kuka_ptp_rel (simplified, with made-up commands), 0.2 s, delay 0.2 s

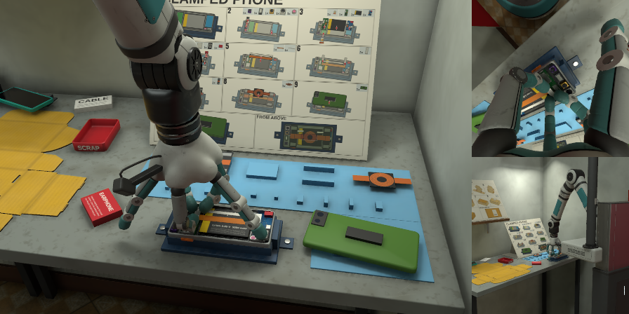R joints -2 30 122 -6 27 -6, 502 0 31, 3 -5 -100, 97 24 1, 13, tips 0 -16 132, 104 -34 136, 9 10 132, -10 11 132, -105 -34 136. Torso joints 689. Base. Camera 81 -281 485, 74 37 -57, 42 -91 -4

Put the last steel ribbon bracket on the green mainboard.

GRIP(29.1)
